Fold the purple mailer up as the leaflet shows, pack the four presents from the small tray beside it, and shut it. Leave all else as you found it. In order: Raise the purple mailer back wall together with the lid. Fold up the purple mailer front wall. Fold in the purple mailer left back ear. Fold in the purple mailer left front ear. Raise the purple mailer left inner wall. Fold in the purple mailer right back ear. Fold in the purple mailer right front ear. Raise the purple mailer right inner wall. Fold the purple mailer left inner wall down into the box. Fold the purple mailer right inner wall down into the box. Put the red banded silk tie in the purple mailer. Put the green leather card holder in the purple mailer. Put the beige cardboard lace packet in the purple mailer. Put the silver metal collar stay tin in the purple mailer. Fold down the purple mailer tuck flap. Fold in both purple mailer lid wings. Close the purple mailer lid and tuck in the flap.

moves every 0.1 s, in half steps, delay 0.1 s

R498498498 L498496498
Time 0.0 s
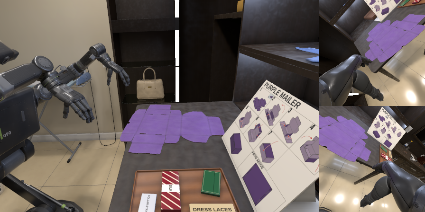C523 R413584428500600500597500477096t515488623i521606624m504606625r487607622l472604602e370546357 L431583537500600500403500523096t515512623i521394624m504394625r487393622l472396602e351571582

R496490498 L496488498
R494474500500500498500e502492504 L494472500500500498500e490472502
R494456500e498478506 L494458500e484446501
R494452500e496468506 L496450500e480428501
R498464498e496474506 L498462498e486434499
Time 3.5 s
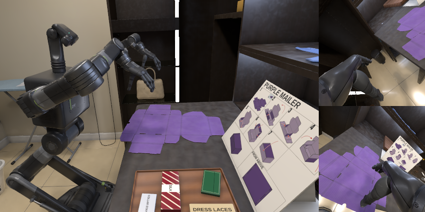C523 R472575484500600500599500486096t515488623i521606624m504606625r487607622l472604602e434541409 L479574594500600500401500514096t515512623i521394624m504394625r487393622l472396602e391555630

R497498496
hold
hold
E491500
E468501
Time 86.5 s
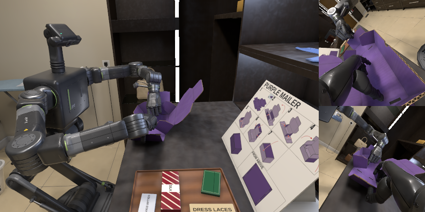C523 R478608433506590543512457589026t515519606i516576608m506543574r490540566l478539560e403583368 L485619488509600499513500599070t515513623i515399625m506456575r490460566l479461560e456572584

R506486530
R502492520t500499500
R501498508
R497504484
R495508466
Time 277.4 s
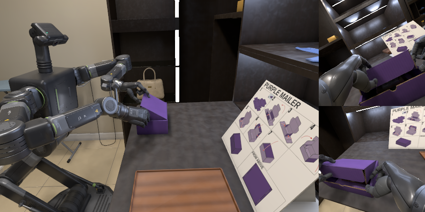C523 R473603455505571570600500493011t517528624i516564625m507544573r490541565l478539559e393571364 L473593493561575474423564502017t515471623i515423626m506456568r489457562l478460555e436561583

R503502487
R500508492t499499500i498503500m500500501r500500501 Lt500495499i501507499
hold
Ri498504501
R500508494i498504501
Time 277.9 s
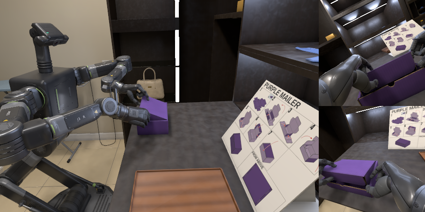C523 R473602454506570571600499493012t515527624i516565625m507543574r490541566l478539559e392571364 L473596492559576473422562502018t516474624i516427625m506456568r490458561l479460555e437562583

Ri497505501
Lt500495499i500506499
R500508494 L501504502500498508500t500498500i500502500
R500508492i497506501 L500506500500498516500t500501500i500499500
R501508489 L499506498502498522500t500501500
R501508489i496506500 L501506498502498524500t500501500i500499500
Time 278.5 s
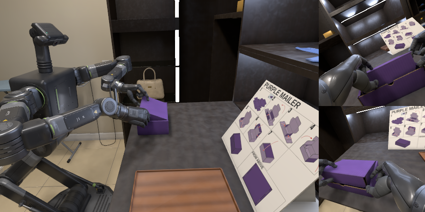C523 R473602454506570571600499493013t515527624i516566625m507543574r490541566l478539559e392571364 L472596492554580473418557501021t516476624i516424626m506456568r490458561l479460555e437562583

R501508489 L501508498500498525500t500501500e498488501
L499510496501498527500t500504500i500498500e499486496
R500510494 L498510499501498529500t500512500i500491500m500500503r500500502l500500502e498486501
L496514499502500531500t499512500i499489500m500500504l500501502
L496516501501500529500t499510500i499490499m500500504l500501504
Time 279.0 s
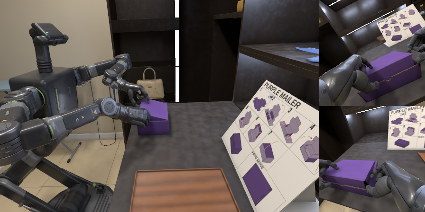C523 R474602453506570571600499493014t515527624i515568625m507544574r490541566l478539559e391571363 L471598491536590474407537501032t516483624i516416625m506456570r490458562l479460556e436559583

L496520501500500525500m500500503r500500502
Ri498504501 L498520501499500521500
L498522501501500520500i499500500
L500518500502500514500i499502501r500501501
L500514500i499503501
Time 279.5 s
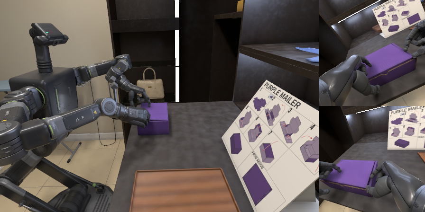C523 R474602453506570571600499492014t515527624i515567625m507544574r490541566l478539559e391571363 L469603491518595474402519501043t515491624i515409624m506457574r490458564l478461559e436560584

L500510500i500504501
Li500505500r500501501
Li500506500
Ri498505501
Li500507501
R499506496t500495500i497511501 L500496500t500507500i500499501
R498494492t500489500i497518500 L499478498t500511500i500494501
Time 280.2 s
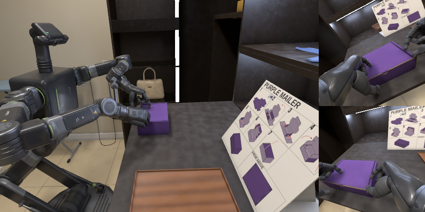C523 R474602452506570571600499492014t515527624i515567625m507544574r490541566l478539559e391571363 L469604491517595474402518501043t515491624i515410625m506456574r490460566l478461559e436560583

R499482488t500484500i497526499 L499460504499500502500i500492500
R501472487t500482500i499528497 L499450521495500503500t500506500i500495500e481476530
R492464486498500501500t500482500i502514499 L500450548489500507500i500500499e465486557
R477458477496496499500t500486500 L499452575484502510500e445500589
R466454464494494500500i502498501 L498452596481502513500e427510606
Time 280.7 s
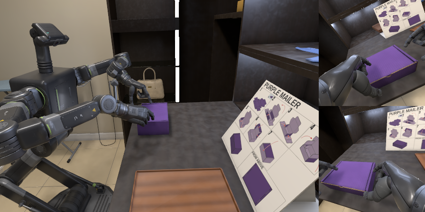C523 R474598449505571570600500492050t515506624i513598624m507544574r490541566l478539559e390570362 L470596495514595472401515501057t515502624i515403626m506456574r490460566l478461559e433557589

R462456456492494500500i501498501 L498456604479502514500e416516605
R463456454490494501500 L500456601479502514500e414518591
R465456453490492501500 L502458601479502514500e413518579
R469460463 L502460584480502511500
R480478478496496501500 L500478548
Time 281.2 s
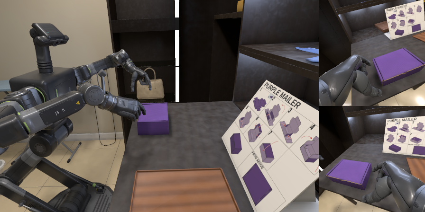C523 R465587438502576565600500497058t515497624i515596625m507544574r490541566l478539559e379567358 L469585519503589455400503501057t515502624i515404625m506456574r490460566l478461559e412560613

L498494515497500503500
hold
hold
hold
hold
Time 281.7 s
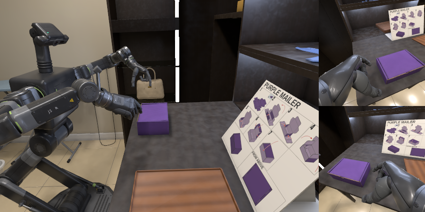C523 R463584435501577564600500499058t515497624i515596625m507544574r490541566l478539559e377566358 L469582525500587450400500501057t515502624i515404625m506456574r490460566l478461559e407562616

hold
hold
hold
hold
hold
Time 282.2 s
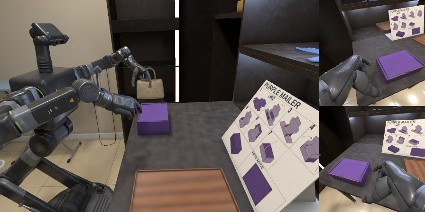C523 R463584436501577564600500499058t515497624i515596625m507544574r490541566l478539559e377566358 L469582525500587450400500501057t515502624i515404625m506456574r490460566l478461559e407562616

hold
hold
hold
hold
hold
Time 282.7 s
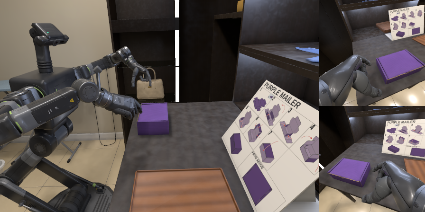C523 R463584436501577564600500499058t515497624i515596625m507544574r490541566l478539559e377566358 L469582525500587450400500501057t515502624i515404625m506456574r490460566l478461559e407562616

done
